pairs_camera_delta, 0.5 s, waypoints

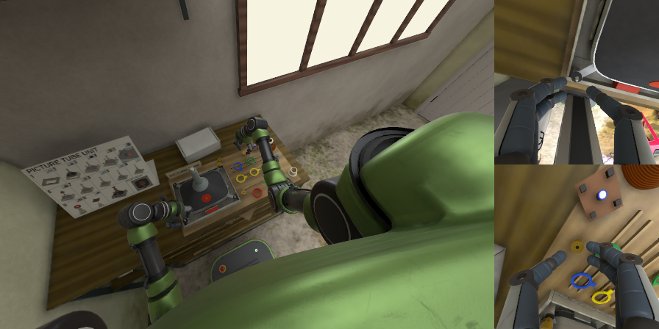R -19 -86 965, 0 53 85, 92 34 -21, 30, tips 0 -24 145, 12 23 147, -12 23 146. L -280 235 711, 0 53 85, 80 -51 31, 29, tips 0 23 146, 12 -22 146, -12 -22 146. Base. Camera 1640, 0 -52 -85

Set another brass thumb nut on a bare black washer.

R: position x=-1 y=+18 z=+27 rotation rx=+0.5 ry=+0.0 rz=+0.0 grip=-1 thumb thumb_x=+0 thumb_y=+0 thumb_z=+0 index index_x=+0 index_y=+0 index_z=+0 middle middle_x=+0 middle_y=+1 middle_z=+0 | L: position x=+0 y=+0 z=+0 grip=-1 thumb thumb_x=+0 thumb_y=+0 thumb_z=+0 index index_x=+0 index_y=-1 index_z=+0 middle middle_x=+0 middle_y=+0 middle_z=+0 | base forward=+0 left=+0 turn_left=+0.0
